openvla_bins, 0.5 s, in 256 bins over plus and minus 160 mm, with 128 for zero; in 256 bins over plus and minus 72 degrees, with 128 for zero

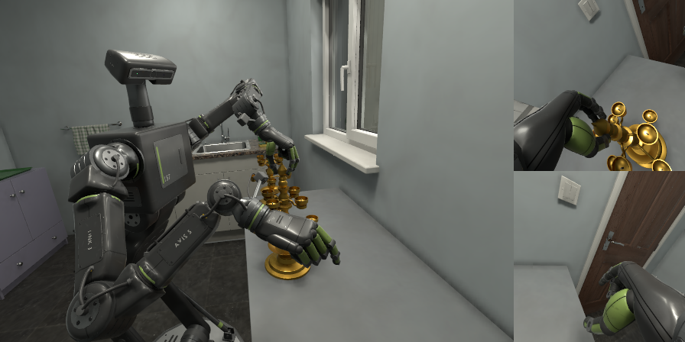R 122 177 507, 53 80 30, 72 -23 -65, 41, tips 15 8 124, 15 85 125, 6 43 74, -10 40 66, -22 39 60. L 79 -2 784, 8 96 28, -97 1 24, 24, tips 16 -28 124, 24 -66 125, 6 -66 125, -9 -41 57, -21 -41 52. Base. Camera 572, -8 -96 -28

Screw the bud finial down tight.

128 128 128 128 128 128 109 128 128 128 128 128 128 128 128 128 128 128 128 128 128 128 129 127 129 134 202 149 22 128 126 127 128 128 128 128 129 128 127 126 127 128 128 128 128 128 128
